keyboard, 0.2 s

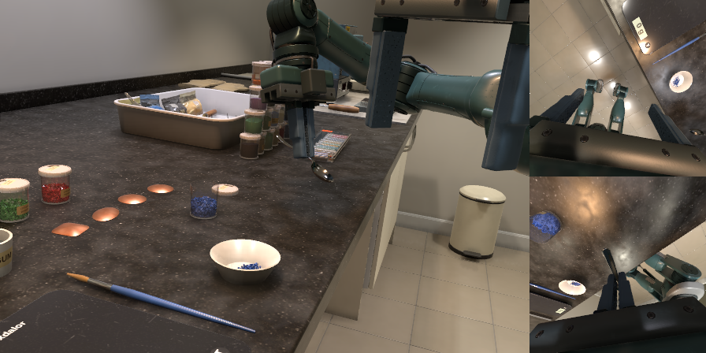R 73 178 747, 16 93 -33, 80 7 59, 5. L 123 61 354, 0 100 0, -42 0 91, 110. Camera 1191, 2 29 96, 100 -8 0

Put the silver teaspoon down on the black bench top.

R> d10 f21 w31 k7 q3 l9 x5
